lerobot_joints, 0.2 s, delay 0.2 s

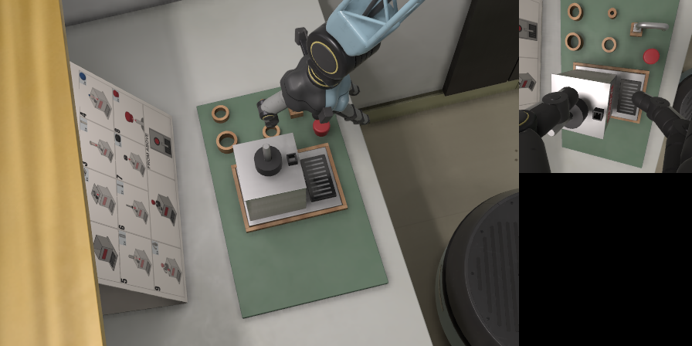R joints -7 46 -13 115 44 6 119, 717 -61 205, 27 -9 -96, -92 -31 -23, 68, tips 0 -47 175, 30 121 161, 0 45 178, -30 123 159. Torso joints 772. Camera 670 555 1307, 9 -41 -91, -100 -6 -7
{"j1.pos": -7.2, "j2.pos": 45.5, "j3.pos": -13.1, "j4.pos": 114.9, "j5.pos": 43.9, "j6.pos": 6.0, "j7.pos": 118.5, "grip.pos": 45, "thumb_x.pos": 0.0, "thumb_y.pos": -47.0, "thumb_z.pos": 175.4, "index_x.pos": 30.3, "index_y.pos": 120.7, "index_z.pos": 160.5, "middle_x.pos": 0.0, "middle_y.pos": 44.7, "middle_z.pos": 178.0, "ring_x.pos": -30.3, "ring_y.pos": 122.6, "ring_z.pos": 159.0, "t1.pos": 772.2}

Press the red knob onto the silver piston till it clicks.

{"j1.pos": 3.3, "j2.pos": 46.6, "j3.pos": -1.5, "j4.pos": 123.4, "j5.pos": 32.8, "j6.pos": -18.4, "j7.pos": 113.9, "grip.pos": 45, "thumb_x.pos": 0.0, "thumb_y.pos": -46.9, "thumb_z.pos": 175.4, "index_x.pos": 30.3, "index_y.pos": 122.6, "index_z.pos": 158.5, "middle_x.pos": 0.0, "middle_y.pos": 44.6, "middle_z.pos": 178.0, "ring_x.pos": -30.3, "ring_y.pos": 124.7, "ring_z.pos": 156.8, "t1.pos": 772.6}
